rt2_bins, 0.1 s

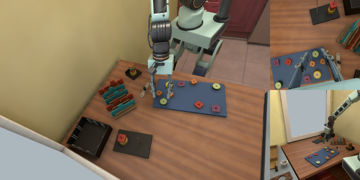R 499 147 109, 24 14 -96, 49 -87 0, 51. Base. Camera 794 404 689, -32 -51 -80, -67 72 -19

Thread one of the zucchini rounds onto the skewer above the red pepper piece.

0 126 128 119 128 128 128 161 128 128 128
